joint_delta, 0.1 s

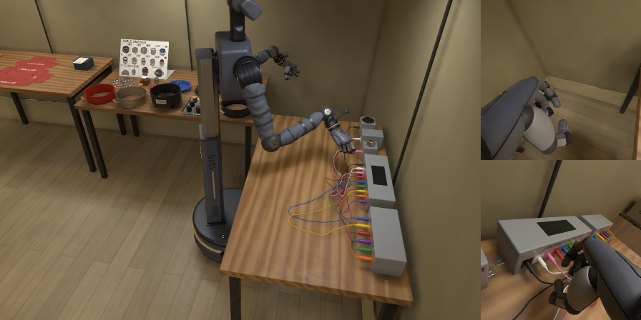R joints 13 17 -14 101 -30 -94 86, 543 -363 955, 29 -16 -94, 23 -95 23, 12, tips 17 28 106, 17 67 108, 7 44 74, -10 40 66, -22 39 59. L joints -11 35 17 128 35 -78 42, 441 350 1023, 14 -31 -94, -91 -42 1, 12, tips 17 -27 107, 17 -66 108, 6 -44 74, -10 -40 66, -21 -39 60. Torso joints 831. Base. Camera -182 -1757 2032, 11 79 -60, 99 -14 -1

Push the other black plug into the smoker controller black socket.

R421565544624629558416500t500500500i500501500m500500500r500500499l501500500 L500500500500499500500499i500500500m500500500r500500500l500500500 B500500500
